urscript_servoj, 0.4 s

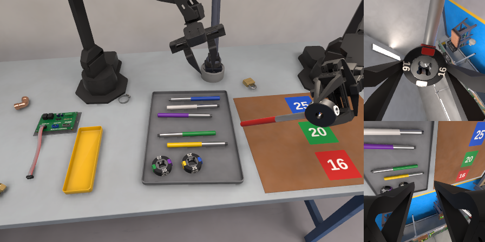R joints 66 4 87 -8 66 65, 271 -62 234, 27 31 -91, -9 95 30, 33. L joints 30 2 119 -25 -34 75, 492 169 274, 73 -68 1, 41 42 -81, 59. Camera 839 -132 647, -67 -1 -75, 2 100 -2
servoj([1.1474, 0.0630, 1.5197, -0.1309, 1.1547, 1.1319]) # right
rq_move(127) # right
servoj([0.5168, 0.0314, 2.0795, -0.4343, -0.5948, 1.3129]) # left
rq_move(25) # left

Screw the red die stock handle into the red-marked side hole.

servoj([1.1501, 0.1100, 1.6594, -0.0719, 1.1710, 0.3473]) # right
servoj([0.4672, 0.0295, 2.0596, -0.5135, -0.5761, 0.9096]) # left
rq_move(65) # left
